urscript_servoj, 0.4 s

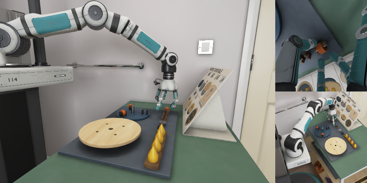R joints -42 65 57 0 58 32, 581 472 53, 0 0 -100, 99 17 0, 41, tips 0 -28 146, 112 -36 130, 17 23 146, -17 23 147, -112 -36 130. Torso joints 666. Base. Camera 793 -312 288, -44 88 -19, 89 45 0
servoj([-0.7334, 1.1317, 0.9973, 0.0043, 1.0078, 0.5621])
rq_move(189)
set_thumb([0.000, -0.028, 0.146])
set_index([0.112, -0.036, 0.130])
set_middle([0.017, 0.023, 0.146])
set_ring([-0.017, 0.023, 0.147])
set_little([-0.112, -0.036, 0.130])
set_torso([0.666])
set_base([0.000, 0.000, 0.0000])

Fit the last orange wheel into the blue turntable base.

servoj([-0.7329, 1.1624, 0.9828, 0.0049, 0.9902, 0.5612])
rq_move(190)
set_index([0.114, -0.037, 0.128])
set_middle([0.016, 0.023, 0.146])
set_little([-0.114, -0.037, 0.128])
